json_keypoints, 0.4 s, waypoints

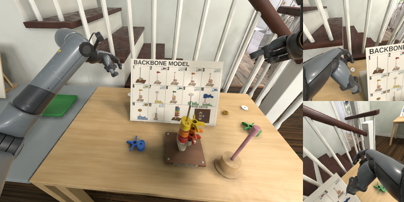R 606 -336 1093, 62 45 -64, 50 -86 -12, 26, tips 17 17 107, 27 75 109, 6 44 75, -13 40 66. L 682 184 978, -1 -55 -84, -99 -10 8, 28, tips 18 -16 108, 27 -77 109, 6 -43 75, -13 -40 67. Base. Head 3 39. Camera 135 5 1259, 77 4 -63, 5 -100 0
{"right": {"points": [531.5, -390.1, 1170.7, 594.1, -316.4, 1096.0, 617.4, -356.3, 1090.6], "thumb": [16.9, 16.7, 107.5], "index": [26.6, 75.5, 109.4], "middle": [5.6, 43.9, 74.6], "ring": [-13.1, 40.1, 66.3]}, "left": {"points": [682.9, 249.9, 1078.0, 658.0, 181.8, 979.4, 705.5, 186.7, 975.7], "thumb": [17.6, -15.7, 107.9], "index": [26.7, -76.9, 108.8], "middle": [5.6, -43.4, 74.6], "ring": [-13.1, -40.4, 66.7]}, "base": [0.0, 0.0, 0.000], "head": [0.051, 0.685]}

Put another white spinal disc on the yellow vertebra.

{"right": {"points": [531.6, -390.3, 1170.6, 594.2, -316.6, 1095.9, 617.4, -356.4, 1090.4], "thumb": [17.0, 16.7, 107.5], "index": [27.0, 75.5, 109.3], "middle": [5.6, 43.9, 74.7], "ring": [-13.3, 39.9, 65.8]}, "left": {"points": [765.3, 273.4, 960.1, 741.8, 206.2, 860.6, 789.5, 211.7, 857.2], "thumb": [17.6, -15.6, 108.1], "index": [26.6, -76.9, 108.6], "middle": [5.6, -43.3, 74.6], "ring": [-13.2, -39.7, 66.3]}, "base": [0.2, 0.0, 0.000]}
